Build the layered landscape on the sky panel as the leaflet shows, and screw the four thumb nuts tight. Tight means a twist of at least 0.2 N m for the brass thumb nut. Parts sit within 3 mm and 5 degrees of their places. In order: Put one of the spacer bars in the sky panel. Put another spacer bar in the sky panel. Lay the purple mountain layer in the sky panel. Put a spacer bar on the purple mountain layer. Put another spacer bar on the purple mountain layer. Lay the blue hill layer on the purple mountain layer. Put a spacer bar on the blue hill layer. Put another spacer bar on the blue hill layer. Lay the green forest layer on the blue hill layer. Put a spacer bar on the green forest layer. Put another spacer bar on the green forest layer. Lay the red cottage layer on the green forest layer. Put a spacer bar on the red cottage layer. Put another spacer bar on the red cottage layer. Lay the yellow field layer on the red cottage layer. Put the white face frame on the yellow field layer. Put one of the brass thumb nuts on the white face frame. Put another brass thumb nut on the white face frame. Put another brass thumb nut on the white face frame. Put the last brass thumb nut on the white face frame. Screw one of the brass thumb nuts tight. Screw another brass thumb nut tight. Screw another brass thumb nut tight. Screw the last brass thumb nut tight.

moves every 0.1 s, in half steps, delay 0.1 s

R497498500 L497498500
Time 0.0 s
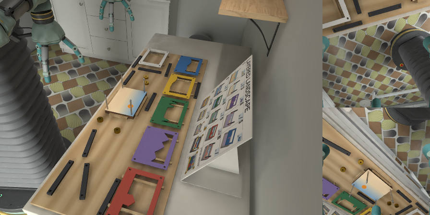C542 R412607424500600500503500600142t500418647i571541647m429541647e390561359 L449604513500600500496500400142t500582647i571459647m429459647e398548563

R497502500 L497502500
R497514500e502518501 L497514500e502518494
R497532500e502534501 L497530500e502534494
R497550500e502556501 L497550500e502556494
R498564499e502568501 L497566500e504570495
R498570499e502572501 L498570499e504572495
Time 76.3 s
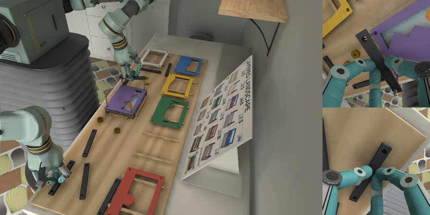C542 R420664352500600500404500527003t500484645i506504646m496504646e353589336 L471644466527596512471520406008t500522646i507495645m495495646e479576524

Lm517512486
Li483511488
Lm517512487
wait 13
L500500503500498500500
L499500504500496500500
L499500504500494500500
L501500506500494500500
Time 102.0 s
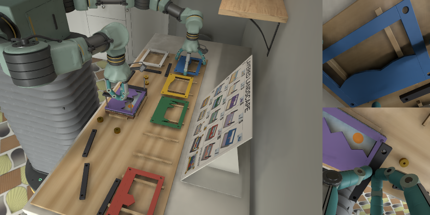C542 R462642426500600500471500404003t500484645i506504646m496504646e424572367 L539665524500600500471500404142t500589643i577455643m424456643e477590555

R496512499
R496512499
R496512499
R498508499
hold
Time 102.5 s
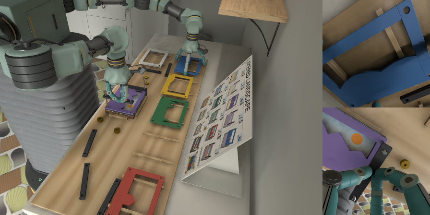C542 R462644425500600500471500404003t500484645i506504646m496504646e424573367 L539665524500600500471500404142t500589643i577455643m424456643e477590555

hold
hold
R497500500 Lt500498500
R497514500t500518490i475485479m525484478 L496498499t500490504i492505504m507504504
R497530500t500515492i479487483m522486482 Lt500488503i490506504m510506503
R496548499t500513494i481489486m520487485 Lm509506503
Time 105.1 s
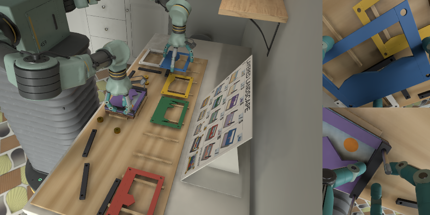C542 R462653425500600500469500405034t500475647i521512647m479512647e425580367 L515645499500600500471500404139t500580647i568464647m432464647e476577557

R445458425500574500500 L374452370
R427480400500600500500 L372456368
R413506381500620500500 L372462368i481505504
R409526375500626500500 L372466368t500496501
R412538380500622500500 L372474368
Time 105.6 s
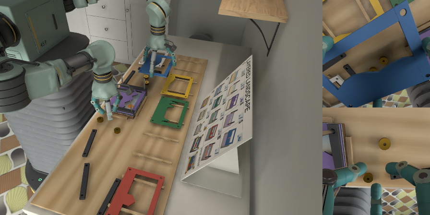C542 R449650407500600500419501441034t500475647i521512647m478512647e407581351 L492637474500600500471500404139t500579647i568464647m432464647e478572542

R419542391499612502500 L374480370
R431542408499596502500 L379490376
R444538426499578502500 L388502387
R462530449497556500500 L406516406i481504504e493528397
R474522469497536500500 L427526428e493532417
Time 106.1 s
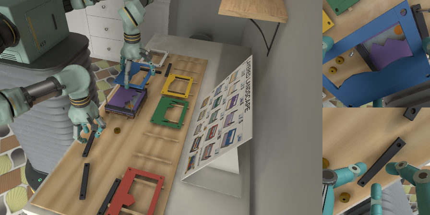C542 R437658389500600500400500499034t500475647i521512647m478512647e386588341 L470636450500600501471501404139t500579647i568464647m432464647e478572520

R486512486 L451532455
L473528476
R496500499500504500500 L488520490
Lm520505504
hold
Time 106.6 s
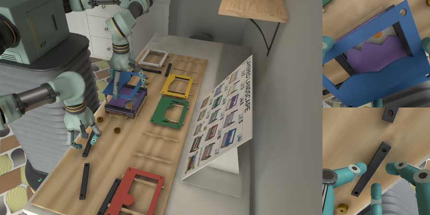C542 R435660387500600500400500508034t500475647i521512647m478512647e384590340 L464641444500600500471500404139t500579647i568464647m432464647e477576513

L497500503498500499500
L497498503
hold
hold
Lt500497501
hold
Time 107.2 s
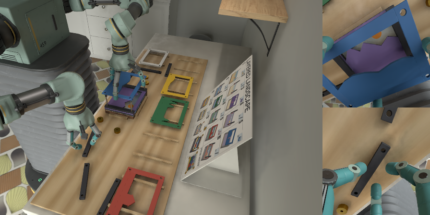C542 R435660386500600500400500508034t500475647i521512647m478512647e383590340 L464641444500600500471500404140t500579647i568464647m432464647e477577513

R501496506 L499498504
L501498506
hold
L501498506
hold
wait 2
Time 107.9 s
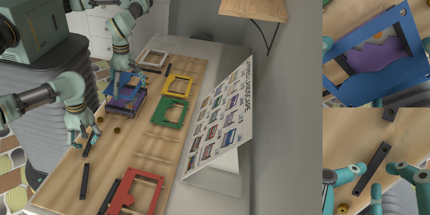C542 R435660387500600500400500508034t500475647i521512647m478512647e384590340 L464642444500600500471500404140t500579647i568464647m432464647e477577513

R500500503
R500504503 L499500502
R500508503 L499504502m521505504
R499510502 L499508502
R499512502 L499510502
R497514503 L497510503
R497514503 L497512503t500498501i480504504
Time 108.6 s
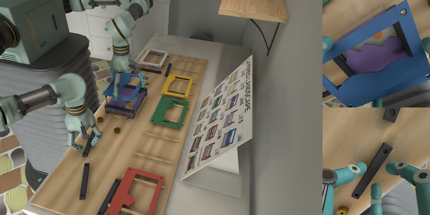C542 R435662387500600500400500508034t500475647i521512647m478512647e384591340 L464643444500600500471500404140t500579647i568464647m432464647e477578513

L497512503
L499514502
L499514502
L499512502
L497508503
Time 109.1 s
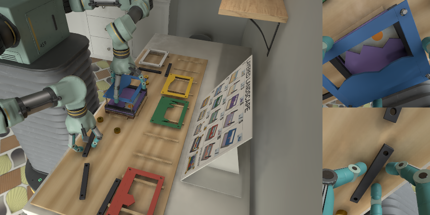C542 R435664387500600500400500508034t500475647i521512647m478512647e384592340 L464646444500600500471500404140t500580647i568464647m432464647e478580513

hold
hold
hold
hold
L500510503
L500524503
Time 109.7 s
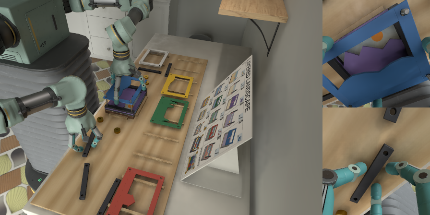C542 R435664387500600500400500508034t500475647i521512647m478512647e384592340 L464647444500600500471500404140t500580647i568464647m432464647e478580513

L500542503
L499550502t500498500
L497546503i480503504
L497534503
L497520503
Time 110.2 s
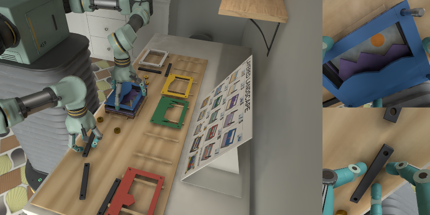C542 R435664387500600500400500508034t500475647i521512647m478512647e384592340 L464656444500600500471500404140t500580646i568464647m432464647e478586513

hold
hold
hold
hold
R499498502t500506500i495497500m505497500 Lt500499501i490502503m511502503
R499500502 L499498502t500501500i500500501m500500501
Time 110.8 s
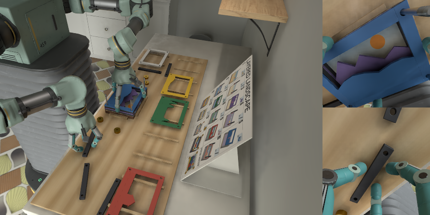C542 R435664387500600500400500508032t500476647i521512647m479512647e384592340 L464657444500600500471500404140t500580646i568463647m432463647e478587513

Rt500506500i495497500m505497500 Lt500501500i501499500m499499500
Rt500506500i495497500m505497500 Lt500503500i502499500m498499500
Rt500501500i495497500m505497500 Lt500504499i503498499m498498500
Rt500501499i495496499m505497499 Lt500506497i506496497m494495497
Ri494496499m506496499 L497482503i504496497
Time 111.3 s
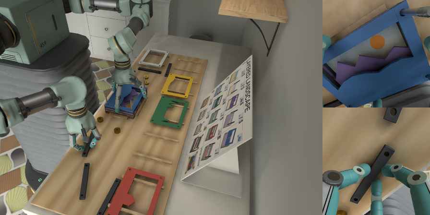C542 R435664387500600500400500508019t500480648i514509647m486509647e384592340 L464657444500600500471500404142t500585645i573461646m428460646e478587512

Ri494496499m505496499 L497462503i503496498m497497498
Ri495496499m505496499 L499428502m499498499
Ri495495499m505496499 L500404503
Ri495495499m505496499 L500402503t500499501
Ri495495499m505495499 L497418503
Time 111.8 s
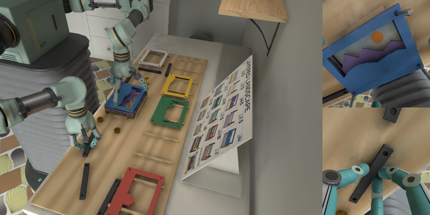C542 R435664387500600500400500508012t500479648i508507648m492507647e384592340 L464645444501600499471500404142t500588643i576457644m425457644e478579513

Ri497496499m503496499 L497446503
R500498503t500513494i487490490m512491491
Rt500523489i476484480m523485481
Rt500530483i469480471m530481472
Rt500526485i472481473m528482474
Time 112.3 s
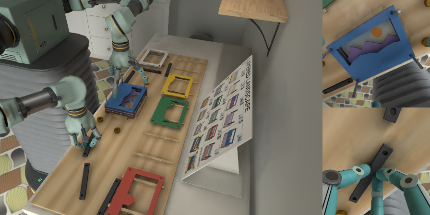C542 R435664387500600500400500508002t500485645i505504646m495504646e384592340 L464639444500600500471500404142t500587644i576457644m424457644e477574513

Ri472482474
R499500502t500522486i471482473 L499496502t500495502i495502502m504502502
R497488503 L499490504t500487503i488506503m511506503
R502468507500494500500 L501484508t500488502
R514438524500478500500 L507476523i490506501m510505501
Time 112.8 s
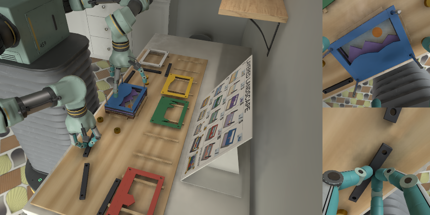C542 R435663387500600500400500508003t500485645i505504646m495504645e384591340 L464638444500600500471500404137t500575647i566462647m433462646e477574514

R531408548500454500500 L513476544i490506500m511506500
R550396579500424500500 L523482570t500495500i490506500m510506500e508496566
R566394602500400500500e617422556 L532494590t500493500i490506500m510506500e509506587
R580404621499384502500 L539508604t500492500i490506500m510506500
R585416628499376502500 L542520611t500492500i490506500m510506500
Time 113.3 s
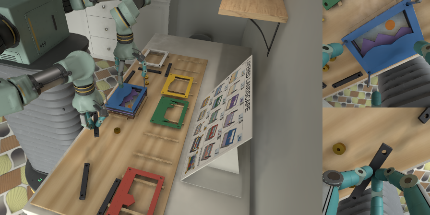C542 R445645401500600500408500461003t500485645i505504646m495504645e400580347 L469636456500600499471500404107t500566647i551471647m449470647e478573526

R583432624500376500500 L542528614t500492500i490506500m510506500
R575448614500384500500 L540534612t500491500i490506500m510506500
R564470598501400498500 L540536612t500491500i490506500m510506500
R553488581501418498500 L539540611t500491500i489506500m510506500
R534504556501444498500 L540542610t500491500i489506500m511506500
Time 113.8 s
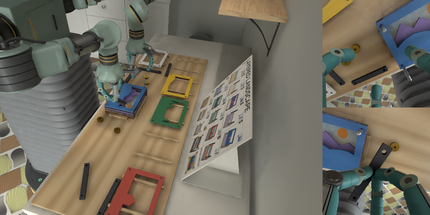C542 R459637421500600499457499410003t500485645i505504646m495504645e420570364 L477642478500600499471499404074t500552647i536480647m464479647e478576548

R519512534500466500500 L540544610t500491500i489506500m511506500
R507512516t500523486 L540544607t500488500i490506500m511506500
L538544605t500488500i495503500m505503500
R499502502 L536544599t500487500i496502500m504503500
R498500499501500498500 L532542590t500487500
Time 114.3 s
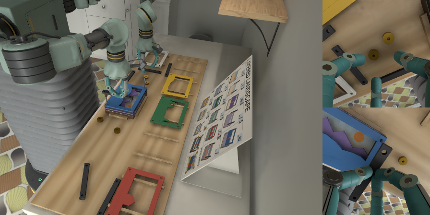C542 R462638426500600499471499404003t500485645i505504646m495504645e424570368 L485651498500600499471499404043t500535647i523487647m476486647e472581567

L528538577t500496499i493504498m507504498
L524534566t500490496i485509493m516509493
L518528554t500496499i497502499m503501499
L514524543t500491498i495503498m506503498
L509518530t500502502i509495504m491495504
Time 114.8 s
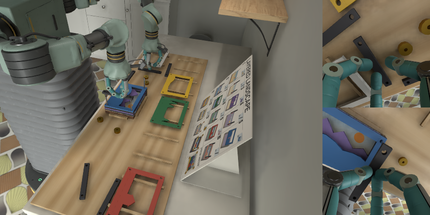C542 R462639426500600500471500404003t500485645i505504646m495504645e424571367 L490658511500600499471499404021t500522645i514492644m486492644e468585576

L505512519
hold
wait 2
L498498499
hold
hold
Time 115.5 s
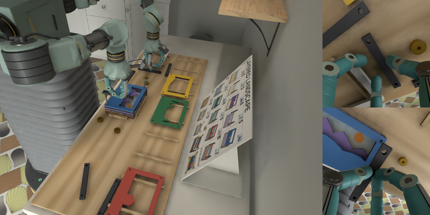C542 R462639426500600500471500404003t500485645i505504646m495504645e424571367 L491660513500600500471500404034t500525647i522488647m478488647e467586578

hold
hold
R495498496 L495498496
hold
hold
L497496497
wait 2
L498500499
R499498502 L498504499
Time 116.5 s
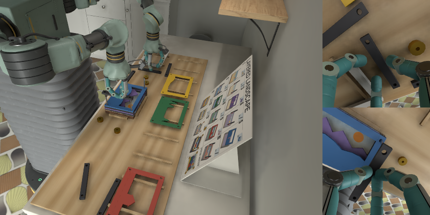C542 R462639425500600500471500404003t500485645i505504646m495504645e424571367 L491660513500600500471500404034t500525647i522488647m478488647e467586578

R499502502 L498508499
R499506502 L497512500
R498508499 L497512500
R498510499 L497514500
R498510499 L498512499
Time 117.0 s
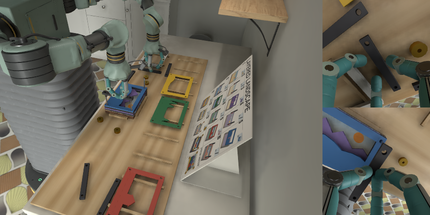C542 R462640426500600500471500404003t500485645i505504646m495504645e424571367 L491662513500600500471500404034t500525647i522488647m478488647e467587577

R497510500 L498508499
R497510500
R497510500
R498512499
R498512499
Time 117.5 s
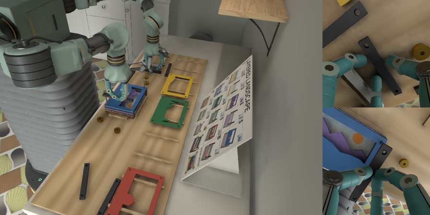C542 R462642426500600500471500404003t500485645i505504646m495504645e424573367 L491664513500600500471500404034t500525647i522488647m478488647e468588577

R498510499
R497506500
hold
R496500499
hold
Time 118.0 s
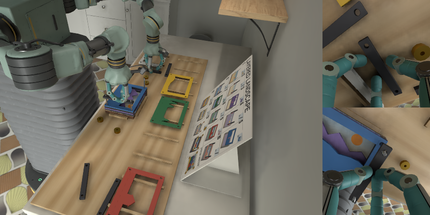C542 R462644426500600500471500404003t500485645i505504646m495504645e424574367 L491664513500600500471500404034t500525647i522488647m478488647e468588577

hold
hold
R497510500 L497498500t500495500i495503500m505503500
R497522500 L497500500
R497538500 Lt500495500i495503500m505503500
R498544499 Lt500495500i495503500m505503500
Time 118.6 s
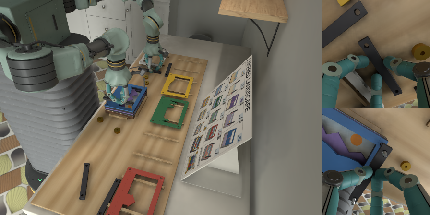C542 R462647426500600500471500404003t500485645i505504646m495504645e425576367 L491664513500600500471500404024t500520647i517490647m483490647e468588577

R498542499 Lt500495500i495503500m505503500
R498532499 Lt500500499i494503499m506503499
R497518500 Li494504499m506504499
Lt500500499i494504499m506504499
Li495504500m505504500
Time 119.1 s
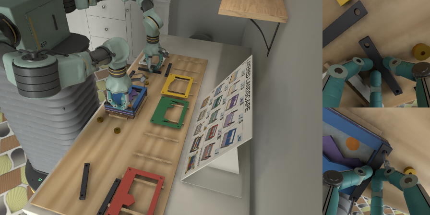C542 R462653426500600500471500404003t500485645i505504646m495504645e425580367 L491664513500600500471500404014t500521647i510493647m490493647e468588577

Lt500499500i495504500m505504500
Lt500499500i495504499m505505499
R498498499 Lt500494497i493506495m507506495
Ri472482474 Lt500493497i493506494m507506494
Rt500516491i481487483m518488484 Lt500491497i492506495m508506495
R498500499t500502498i500499496m499499496 Lt500493498i493505496m507505496
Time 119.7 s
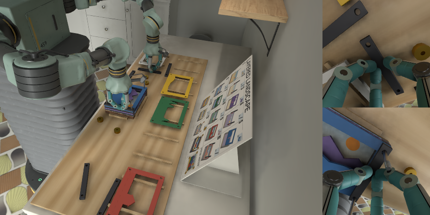C542 R462653426500600500471500404003t500485645i505504646m495504645e426580367 L491664513500600499471500404007t500519646i506496646m494496646e467588577

Rt500492501i515507500m485507501 Lt500496499i492505496m508505496
Rt500490501i516508501m484508502 Lt500495499i491505495m509506495
Rt500489503i514507503 Lt500494498i490506494m510506494
R497498500t500491502 L498500499i489507493m511507493
R497484500t500498501 L497488497t500493497i488508492m512508492
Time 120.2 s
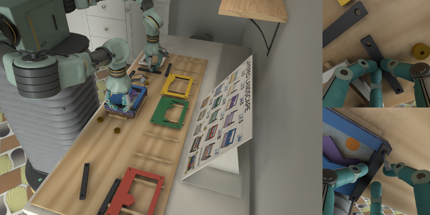C542 R462654425500600500471500404032t500474647i520511646m480512646e426580367 L491664513500600499471499404004t500516645i506496646m494496647e467588577

R497468495500502500500t500502499i501501500 L495470493t500492496i487508491m513508491
R488454470500512500500 L489440473t500491496i486508491m514508491
R479450437500526500500t500502500 L477414446t500489495i485508490m515508490
R466460395500546500500 L465404410i484509489m516509489
R458478361500560500500 L455406381t500488494i483509488m517510488
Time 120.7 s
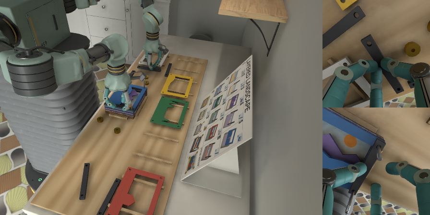C542 R461647421500600500464500407034t500475647i522513647m478512646e420576362 L490656508500600499471499404003t500517646i505497646m495497646e469582573

R452498340500570500500 L448416360t500487493i482510487m518510487
R449512330500574500500 L445426352502500501500t500486493
R448522332500574500500 L444440357t500485492i481511485m519511485
R448528332500574500500 L448452368t500484492i480511485m520511485
R450532333500574500500 L454466388t500483491i479512484m521512484
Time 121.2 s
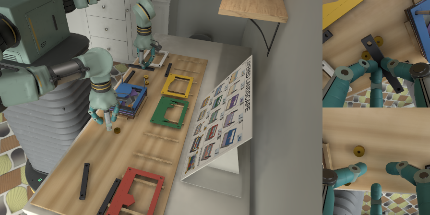C542 R453648390500600500427500432034t500475647i522513647m478512646e396579345 L480641482500600500471500404003t500517646i505497646m495497646e477575550

R450536336499572502500 L463476409i478512483m522512483
R452538346499568502500 L475490436t500482490i477513482m523513482
R457538360497562500500 L483498461t500481490i476513481m524513481
R463534383497554500500 L492502481t500480489i475514480m525514480
R469530405497544500500 Lt500479488i475514479m525514479
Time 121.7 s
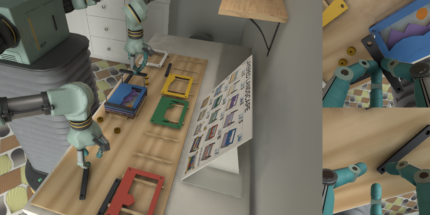C542 R444656360500600500404500471034t500475647i522513647m478512646e376585338 L475638467500600500471500404003t500517646i505497646m495497646e479574537

R477522433498532499500 Li474515478m526515478
R485516455498520499500 Lt500478487i473515477m527515477
R490510477 Lt500477487i472516476m528516476
R495504491 Lt500476486i472516475m529516475
L497498503t500476485i471517473m529517473
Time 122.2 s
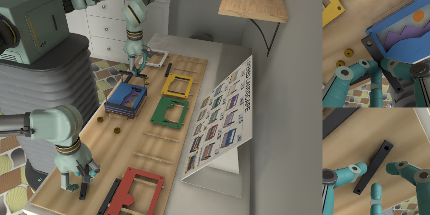C542 R440660348500600500401500489034t500475647i522513647m478512646e372587337 L475638466500600500471500404003t500517646i505497646m495497646e479574536

hold
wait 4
R501496506 L499498504
hold
hold
L499498504
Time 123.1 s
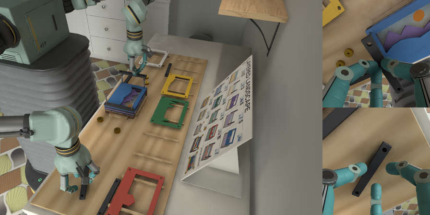C542 R440660348500600500401500489034t500475647i522513647m478512646e372587337 L475638466500600500471500404003t500517646i505497646m495497646e479574537

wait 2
L499500504
L499502504
L499504504
L500508503
L499510502
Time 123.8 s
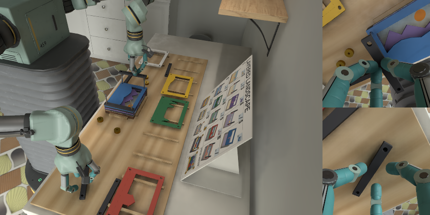C542 R440660349500600500401500489034t500475647i522513647m478512646e372587337 L475639467500600500471500404003t500517646i505497646m495497646e479574537

L499512502
L497510503
L497510503
L497510503
L499512502
